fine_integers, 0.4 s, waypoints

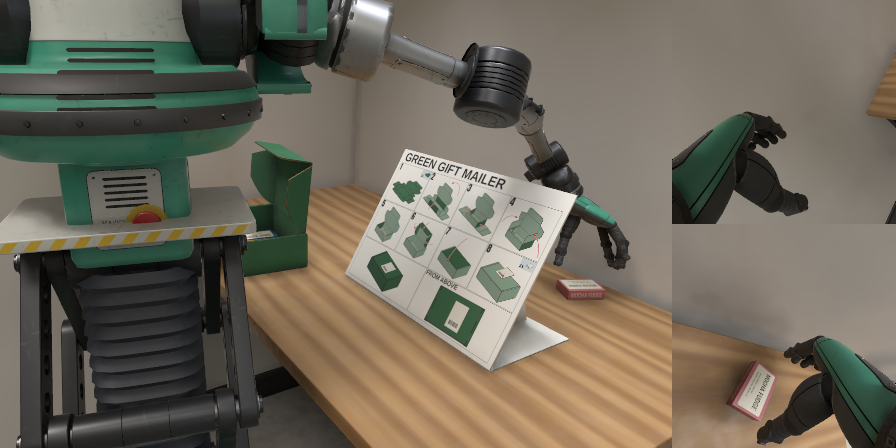R 93 -825 854, -20 9 -98, -23 -97 -4, 96, tips 15 -9 124, 21 104 125, 4 103 125, -13 103 121, -28 102 104. L 545 220 1219, 33 16 -93, -92 26 -28, 80, tips 15 1 124, 21 -94 125, 4 -94 125, -12 -95 122, -28 -95 107. Base. Camera -720 -62 1265, 91 -27 -32, -28 -96 1
9257,-82469,85404,-30391,3523,3295,9600,1491,-928,12352,2075,10351,12497,387,10347,12548,-1275,10348,12125,-2815,10206,10358,54450,21991,121946,-17154,21775,-1048,7984,1495,72,12428,2144,-9385,12535,382,-9438,12540,-1241,-9500,12162,-2770,-9529,10691,0,0,0

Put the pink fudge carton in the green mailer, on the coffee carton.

9104,-82672,83462,-30417,3584,3227,9600,1494,-929,12351,2070,10355,12506,391,10281,12541,-1273,10363,12122,-2812,10222,10353,54447,22011,122061,-17102,21809,-1055,8072,1480,72,12424,2142,-9402,12533,387,-9484,12532,-1237,-9438,12149,-2757,-9494,10729,6,-14,5
